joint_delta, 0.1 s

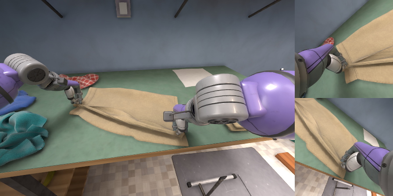R joints 121 56 -81 139 57 -95 87, 455 -149 39, -4 0 -100, 99 -11 -4, 0, tips 14 46 121, 22 57 126, 4 56 125, -12 53 122. L joints 121 50 -79 86 69 -63 28, 670 237 40, 0 0 -100, -98 18 0, 0, tips 15 -51 119, 21 -57 125, 4 -52 123, -13 -53 122. Torso joints 256. Base. Head -8 35. Camera 217 -12 355, 81 -11 -57, -14 -99 0

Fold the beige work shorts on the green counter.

R500499505493522502492516t501485504i498505500m500506500r500508500 L496507500511497501505516t500521505i500496500m500490502r500492500 B500500500
